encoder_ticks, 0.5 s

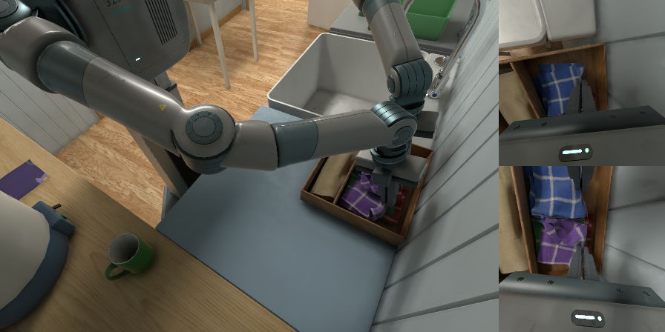R joints 73 -5 -82 47 -119 71 -35, 791 88 63, 29 7 -96, 96 -4 28, 4. L joints 83 31 -107 75 76 -56 -36, 778 232 51, 30 -3 -95, 95 6 29, 3. Torso joints 800. Base. Camera 747 -334 669, -43 41 -81, 78 61 -11
2878,1995,1110,2578,689,2855,1650,4,2997,2406,833,2902,2917,1413,1640,3,800,0,0,2048

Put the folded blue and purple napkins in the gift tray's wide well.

2870,1964,1119,2492,697,2831,1645,6,2973,2385,838,2850,2927,1424,1608,0,800,0,0,2048
